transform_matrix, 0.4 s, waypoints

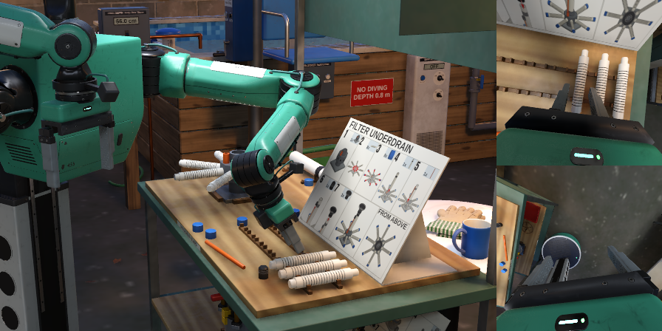R 460 -351 354, 0 0 -100, 0 -100 0, 110. L 579 146 81, 26 39 -88, 82 -58 -1, 38. Base. Camera 1328 -1159 698, -53 80 -28, 83 55 -1
right matrix: 1.000 0.000 -0.002 0.460 0.000 -1.000 0.002 -0.351 -0.002 -0.002 -1.000 0.354; gripper: 0.110
left matrix: 0.513 0.817 0.263 0.579 0.717 -0.576 0.393 0.146 0.472 -0.013 -0.881 0.081; gripper: 0.038
base: 0.000 0.000 0.000

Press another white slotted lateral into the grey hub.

right matrix: 1.000 0.000 -0.002 0.460 0.000 -1.000 0.000 -0.351 -0.002 0.000 -1.000 0.354
left matrix: 0.505 0.822 0.262 0.592 0.724 -0.569 0.389 0.163 0.469 -0.007 -0.883 0.037
